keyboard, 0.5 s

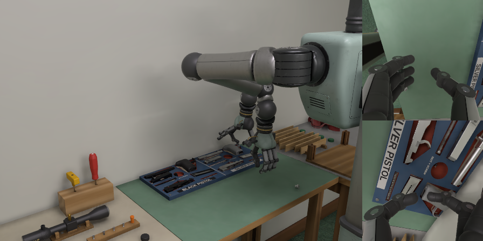R 281 654 1599, -11 99 5, -92 -12 38, 14, tips 0 -17 129, 23 102 129, 0 15 130, -23 110 121. L 316 624 1294, 0 100 0, -49 0 87, 29, tips 0 24 145, 23 -23 146, 0 -23 147, -23 -23 147. Base. Camera 739, 0 32 95, 100 0 0

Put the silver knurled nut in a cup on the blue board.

R> d123 r36 s16 k2 l5 ring 0 -9 10 L> d127 f47 w21 q4
